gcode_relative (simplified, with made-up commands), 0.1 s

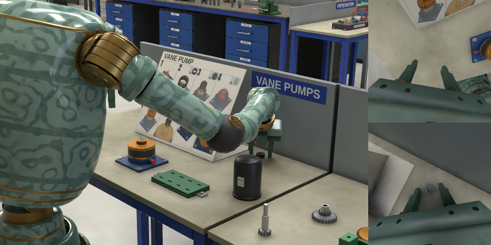R 664 -212 16, 32 28 -91, 65 -76 0, 45. L 428 221 131, 0 0 -100, -55 -84 0, 60. Base. Camera -616 -1279 659, 64 70 -31, 74 -67 0

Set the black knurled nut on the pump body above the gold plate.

T1 G91 G1 X-0.8 Y0.1 Z0.0 A0.0 B0.0 C0.0 S4.8
